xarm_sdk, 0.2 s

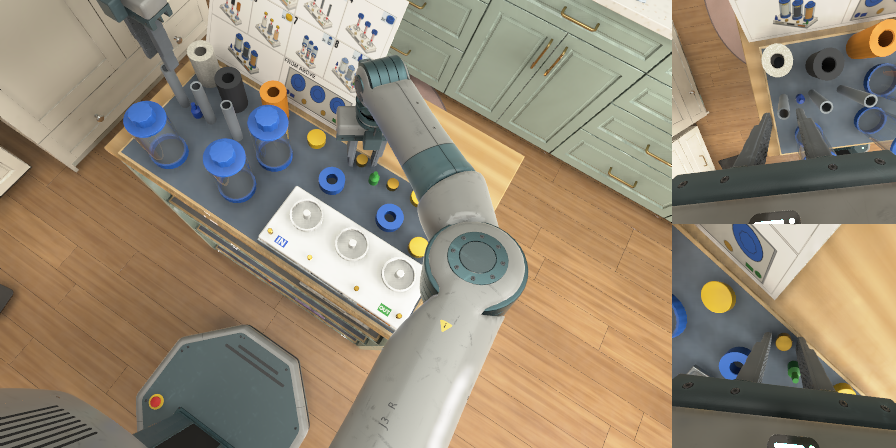R 732 -5 26, 0 0 -100, 57 -82 0, 40. L 626 408 161, 0 0 -100, 0 -100 0, 40. Base. Camera 350 -139 785, 28 13 -95, 55 -83 5
right.set_servo_cartesian([732.1, -4.6, 25.7, -180.0, -0.1, 34.6])
right.set_gripper_position(268)
left.set_servo_cartesian([626.5, 408.3, 161.3, 179.9, 0.2, -0.2])
left.set_gripper_position(266)
base.move(0.0, 0.0, 0.0)

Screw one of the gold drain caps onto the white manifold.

right.set_servo_cartesian([731.4, -4.4, 25.6, -180.0, -0.1, 34.6])
right.set_gripper_position(2)
left.set_servo_cartesian([626.7, 408.2, 161.2, 179.9, 0.2, -0.2])
base.move(0.0, 0.1, 0.0)
